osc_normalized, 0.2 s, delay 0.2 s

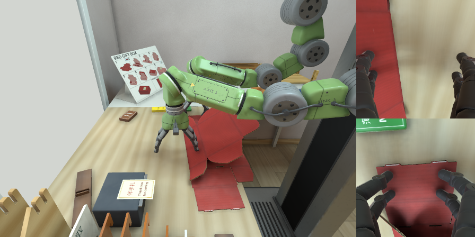R 446 -227 798, 0 0 -100, -100 -3 0, 71, tips 18 -43 146, 18 44 146, -18 44 146, -18 -45 147. L 538 38 823, -2 -2 -100, 100 2 -2, 126, tips 18 74 147, 18 -74 147, -18 -76 146, -18 74 147. Base. Camera 528 568 1258, 0 -86 -51, -100 0 -1

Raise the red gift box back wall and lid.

[0.000, 0.000, 0.000, 0.000, 0.000, 0.000, -0.17, 0.000, 0.000, 0.000, 0.000, 0.000, 0.000, 0.000, 0.000, 0.000, 0.000, 0.000, 0.000, 0.000, 0.000, 0.000, 0.000, 0.000, 0.000, -1.00, 0.000, 0.000, 0.000, 0.000, 0.000, 0.000, 0.000, 0.000, 0.000, 0.000, 0.000, 0.000, 0.000, 0.000, 0.000]
